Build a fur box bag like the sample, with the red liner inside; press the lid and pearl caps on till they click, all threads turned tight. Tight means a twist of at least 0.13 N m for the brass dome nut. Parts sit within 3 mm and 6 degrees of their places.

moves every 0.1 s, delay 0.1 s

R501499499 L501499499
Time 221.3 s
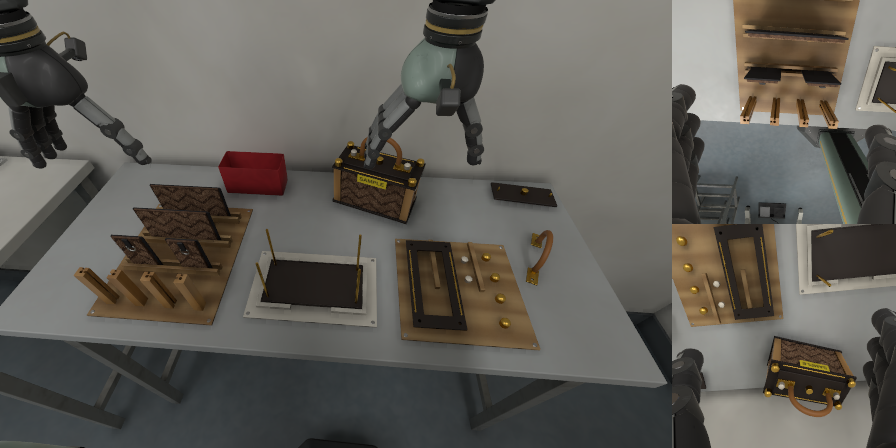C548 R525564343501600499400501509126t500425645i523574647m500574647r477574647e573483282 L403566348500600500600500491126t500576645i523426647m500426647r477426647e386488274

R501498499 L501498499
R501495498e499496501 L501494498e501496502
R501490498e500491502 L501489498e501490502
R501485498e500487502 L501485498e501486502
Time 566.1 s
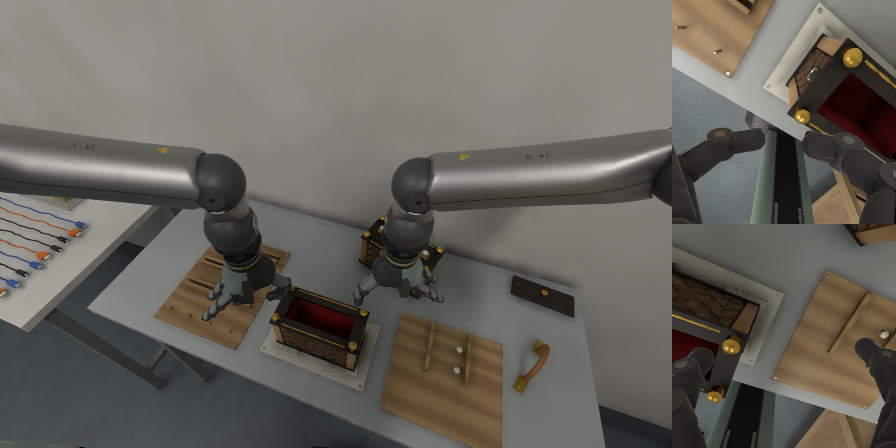C548 R526646330500600499600500505110t500435645i523603629m500562646r477600631e590543308 L454640327500600500598500518025t500522629i523402633m500479631r477397629e389541311

R563500512500540500500t500507500m500489500 L455485517e474486475
R561499512500539500500t500507500m500489500 L456485517e480482477
R562499512500539500500t500507500m500489500 L455484518
R561499511500539500500t500508500m500489500e527500476 L456485516
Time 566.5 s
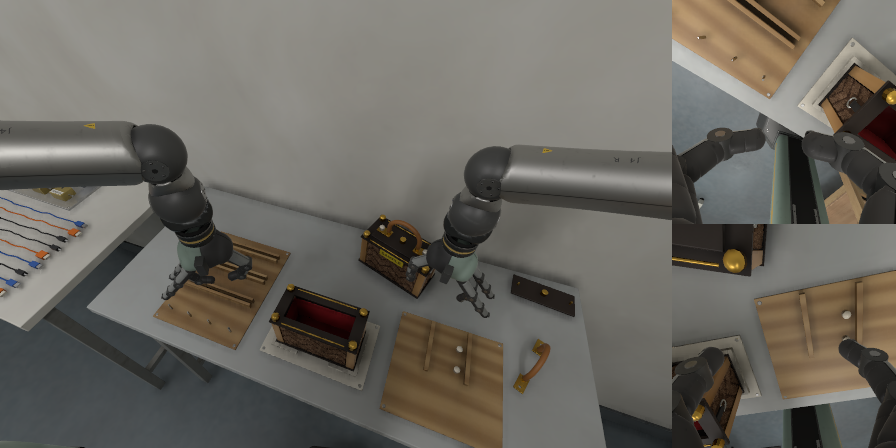C548 R552645336500600500585500448089t500443645i523603629m500550646r477600631e609544297 L434633334501600500598499518025t500522629i523402633m500479631r477397629e375535299

R560499511500539500500t500508500m500489500 L456486516
R561499512500539499500t500509500m500488500 L455485517
R560500511500538499500t500509500m500488500 L460487514
R561500512500539500500t500509500m500488500 L467489512
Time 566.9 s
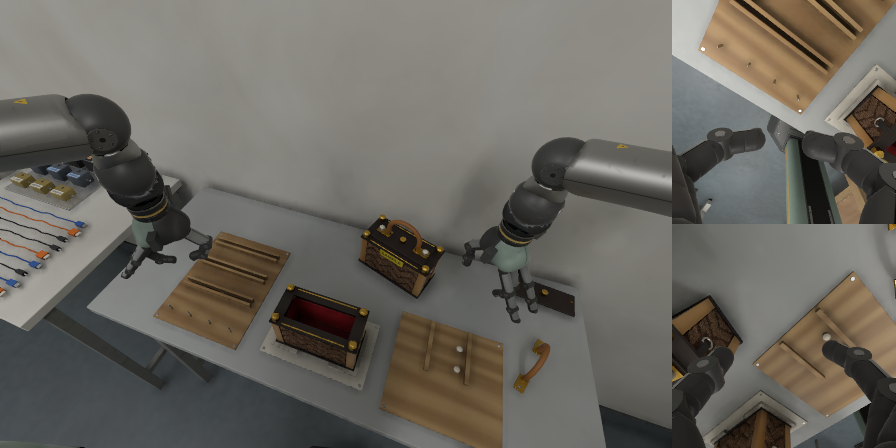C548 R582645342500600499534500406064t500452645i523603629m500534647r477600631e622546284 L412626343501600500598499518025t500522629i523402633m500479631r477397629e366535288

R562499512500540500500t500509500m500488500 L479492508
R560499511500539499500t500509500m500495500 L492496503
R562499511501539499500t500510500m500496500
R561500511501539500500t500511500m500498500e496499505
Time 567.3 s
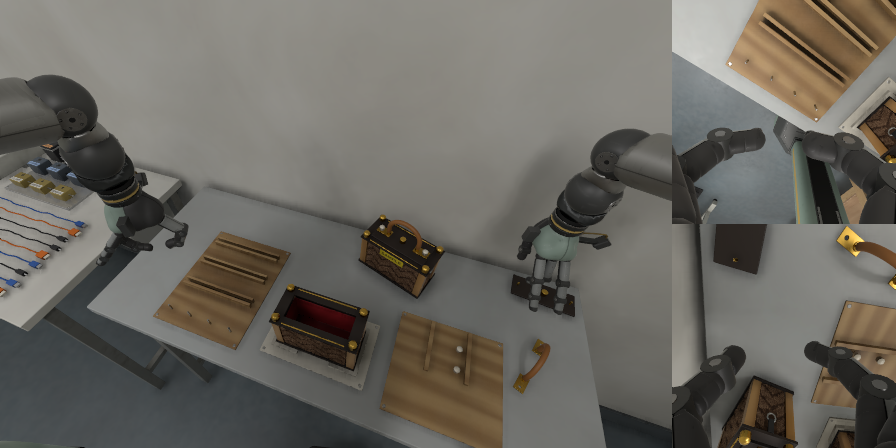C548 R609645348500600499475499403043t500462645i523603629m500523647r477600631e625548280 L405624346501600500598499518025t500522629i523402633m500479631r477397629e365535287

R555510510500536500500t500512500e490502513 Le503498504
R547524510500531499500t500503499m500495499r500502498e484515519 L500500499
R533541506500521499500t500512496i500496504m500481493r500499500
R515552504501510499500t500503500i500500501m500501500r500502498
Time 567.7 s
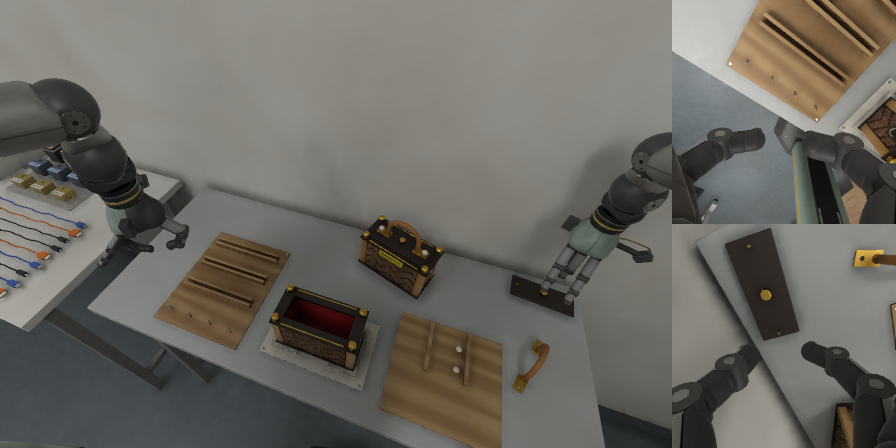C548 R632652353499600499431499428029t500472645i523603629m500519646r477600632e619554286 L405624346500600500598500518025t500522629i523402633m500479631r477397629e365534287

R504554499t500504501m500506502
R499544498i500501499r500504496
R498528498r500504496
R499512498i500502498
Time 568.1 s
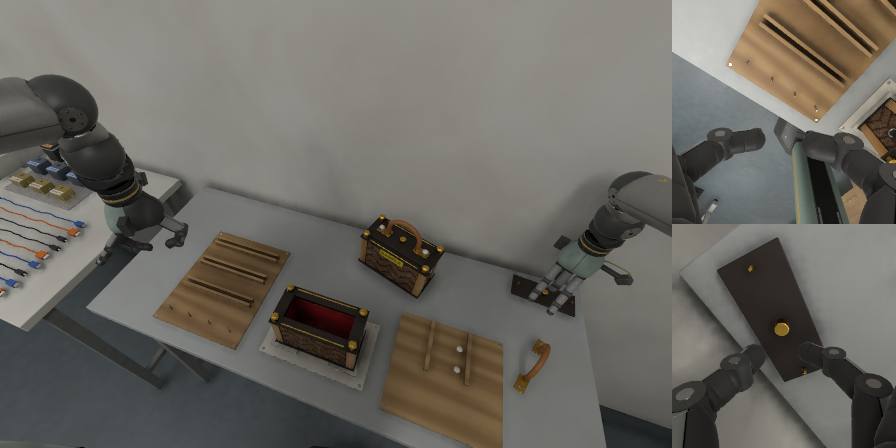C548 R634672354499600499427499432025t500477645i523601631m500520646r477599633e614564290 L405624346500600500598500518025t500522629i523402633m500479631r477397629e365534287

R499501499r500504496
hold
hold
hold
Rr500504496
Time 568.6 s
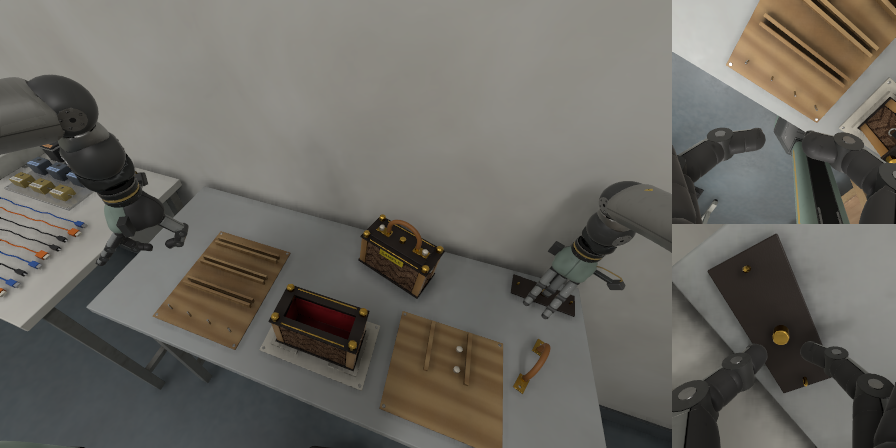C548 R634675354500600500427500431026t500477645i523601631m500521647r477598633e613566291 L405624346501600500598499518025t500522629i523402633m500479631r477397629e365534287

R499498498r500506494
hold
R499499498r500504496
Rr500504496
hold
R499499499500499500500r500504496
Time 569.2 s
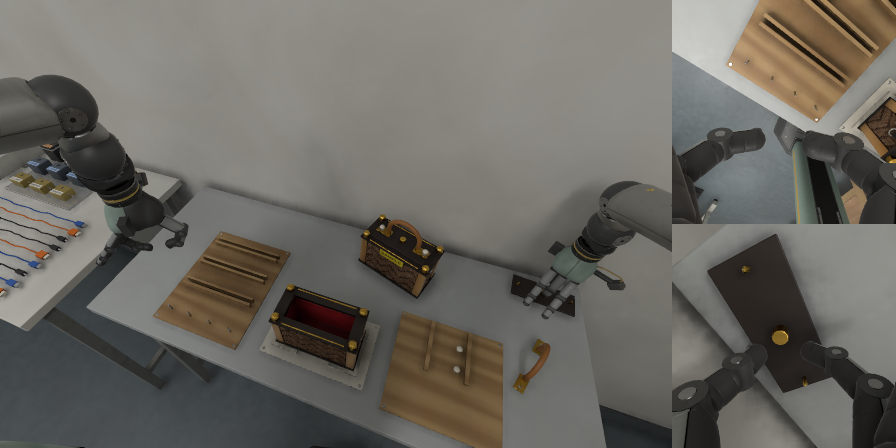C548 R634675354500600500427500431026t500477645i523601631m500521647r477598633e614566290 L405624346501600500598500518025t500522629i523402633m500479631r477397629e365534287

R500501499500496500500
R501503499500492500500
R502503499500490500500
R501505499500490500500r500504496
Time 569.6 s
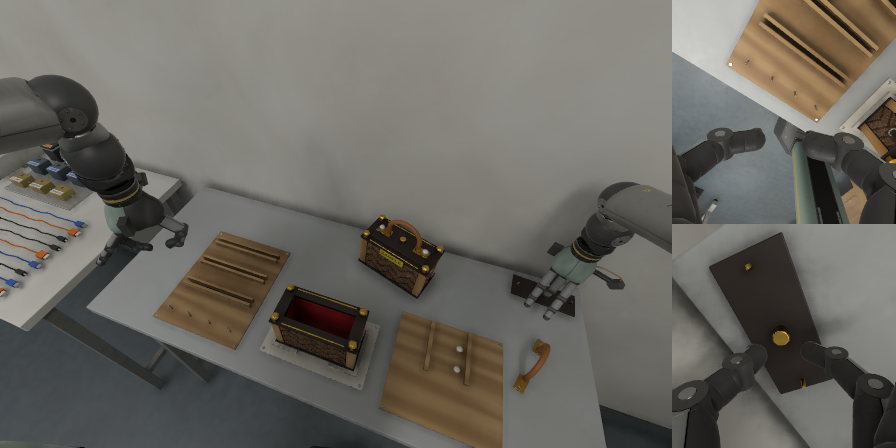C548 R634676354500600500432500427026t500477645i523601631m500521647r477598633e613567291 L405624346501600500598500518025t500522629i523402633m500479631r477397629e365534287

R500512499500493500500
R500517499500496500500
R500511499
Rr500504496
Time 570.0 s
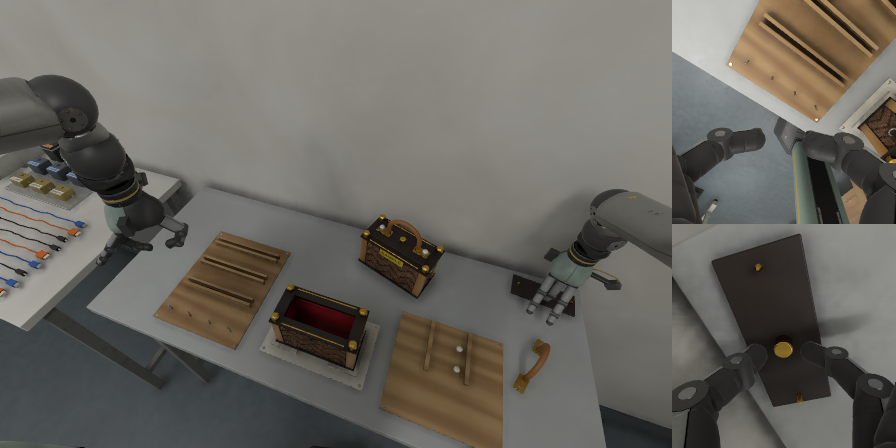C548 R634681354499600499440499420026t500477645i523601631m500521647r477598633e608571294 L405624346500600500598500518025t500522629i523402633m500479631r477397629e365534287

hold
hold
hold
Rt500501500i500502498m500499500r500505496
